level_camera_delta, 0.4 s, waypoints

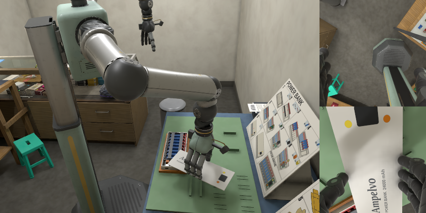R 106 652 686, -4 100 -1, -63 -3 -78, 78, tips 0 -48 146, 23 47 148, 0 48 148, -23 49 148. L -90 433 1477, 0 100 0, 34 0 -94, 126, tips 0 76 145, 23 -74 147, 0 -74 147, -23 -74 147. Base. Camera 735, -3 50 87, 100 7 0

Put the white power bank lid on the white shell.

R458505578499573499485t500518499i500491500m500489500r500486500 L500500501500500500500 B500500500
